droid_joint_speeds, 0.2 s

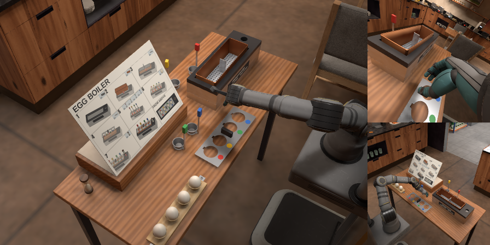R joints -75 52 -69 106 6 45 113, 507 38 132, 36 -2 -93, -2 -100 2, 28, tips 12 19 104, 18 59 105, 3 59 105. Torso joints 548. Base. Camera 108 962 1180, 35 -54 -77, -84 -54 -1

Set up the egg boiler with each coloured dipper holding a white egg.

[-0.44, 0.25, 0.13, 0.13, 0.17, 0.05, 0.49, 0.66, 0.000, 0.000, 0.000, 0.000, 0.000, 0.000, 0.000, 0.000, 0.000, 0.000, 0.000, 0.000, 0.00]
